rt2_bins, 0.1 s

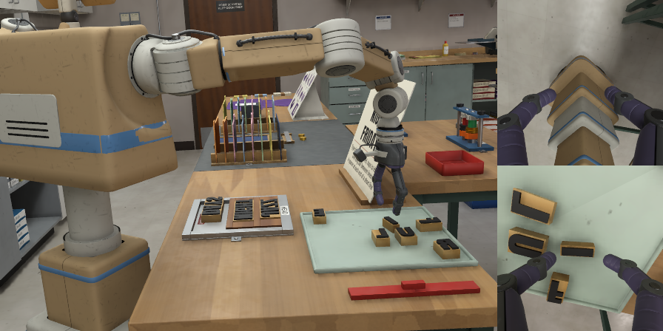R 377 -570 67, 0 1 -100, 69 72 1, 54, tips 0 -36 146, 0 35 146. L 299 298 117, 0 1 -100, 71 -70 0, 56, tips 0 37 146, 0 -36 147. Base. Camera -758 -905 467, 82 51 -25, 52 -86 -6

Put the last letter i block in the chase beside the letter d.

0 128 127 128 128 128 127 145 128 128 128 128 128 128 128 128 128 128 128 128 142 128 128 128 128 128 128 128 128 128
